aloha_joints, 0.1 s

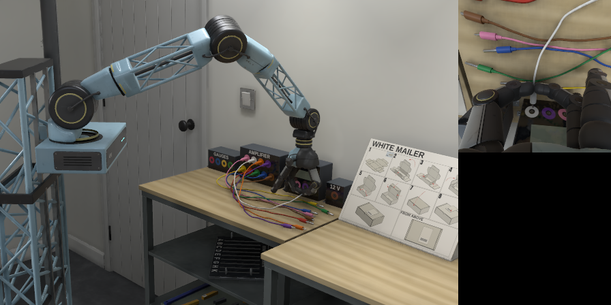R joints -6 62 26 79 -35 47 -94, 799 278 41, 1 -4 -100, -74 67 -3, 0, tips 0 -12 158, 30 108 171, 0 8 160, -30 94 176. Torso joints 655. Base. Camera 548 -1797 757, -1 97 -26, 100 1 1
[-0.102, 1.090, 0.452, 1.375, -0.614, 0.828, -1.636, 0.00, 0.000, -0.012, 0.158, 0.030, 0.108, 0.171, 0.000, 0.008, 0.160, -0.030, 0.094, 0.176, 0.655, 0.000, 0.000, 0.000]

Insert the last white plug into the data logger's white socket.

[-0.105, 1.097, 0.448, 1.372, -0.617, 0.818, -1.631, 0.00, 0.000, -0.004, 0.153, 0.030, 0.106, 0.172, 0.000, -0.006, 0.151, -0.030, 0.092, 0.178, 0.655, 0.000, 0.000, 0.000]
